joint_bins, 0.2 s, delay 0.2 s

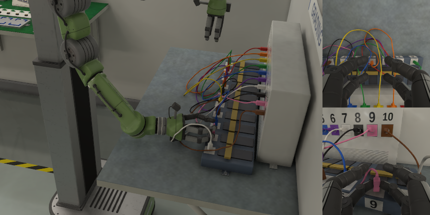R joints 23 -23 19 61 139 -54 -35, 503 -214 70, 97 24 -4, 24 -97 5, 24, tips 19 -20 147, 18 20 147, -18 12 146, -18 -12 146. L joints -6 -29 89 54 69 -157 -18, 443 159 241, -4 0 -100, 3 100 -1, 28, tips 19 22 146, 18 -22 146, -18 -22 146, -18 22 146. Torso joints 835. Base. Camera 576 -1235 816, -19 81 -55, 97 25 2

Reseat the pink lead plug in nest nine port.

128 128 128 128 128 128 128 48 128 128 128 128 128 128 128 128 128 128 128 128 128 127 128 129 128 128 128 56 128 128 128 128 128 128 128 128 128 128 128 128 128 128 128 128
